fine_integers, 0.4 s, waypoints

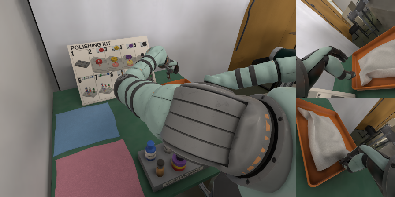R 541 110 26, -2 18 -98, 88 -47 -10, 0, tips 12 41 99, 21 37 104, 3 38 105. L 697 252 112, 24 -10 -97, -77 58 -25, 44, tips 13 -11 104, 18 -68 105, 3 -67 105. Base. Camera -117 299 532, 81 8 -58, 10 -99 0
54112,10979,2589,-25542,-15236,-1103,0,1169,4105,9937,2062,3747,10394,288,3806,10528,69749,25239,11236,-13251,26397,-2983,4355,1296,-1144,10418,1764,-6772,10501,334,-6747,10545,0,0,0

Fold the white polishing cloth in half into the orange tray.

51480,9372,2610,-26065,-15028,-685,4,828,3833,10005,2203,4021,10480,236,3780,10554,68415,22729,10563,-12173,27501,-2179,4388,1304,-1122,10418,1760,-6793,10502,338,-6754,10541,-1,7,-4
